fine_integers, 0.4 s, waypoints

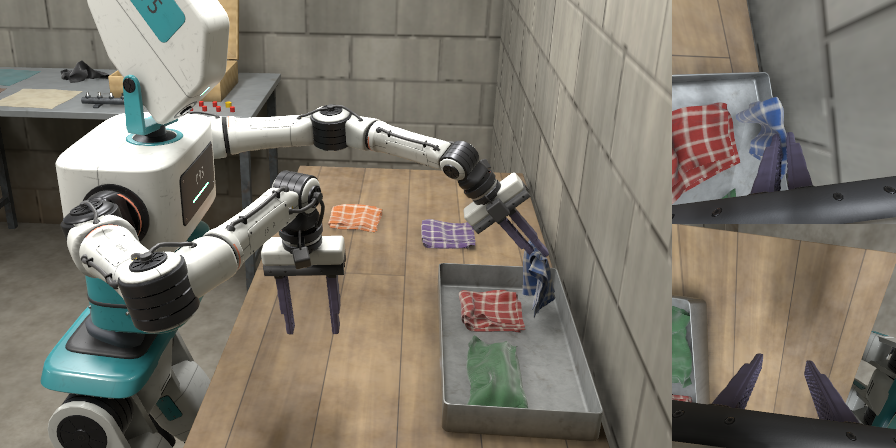R 384 -178 162, 7 14 -99, -100 -2 -7, 66. L 796 172 153, 67 1 -74, 74 2 67, 9. Base. Camera 571 -1337 876, -12 91 -41, 99 13 0
38376,-17777,16217,-21461,20840,772,6595,79563,17205,15314,17785,18164,6962,861,0,0,0

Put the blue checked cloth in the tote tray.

38431,-17771,16211,-21462,20839,771,6595,79837,17173,14113,17816,18219,6906,401,-12,1,0
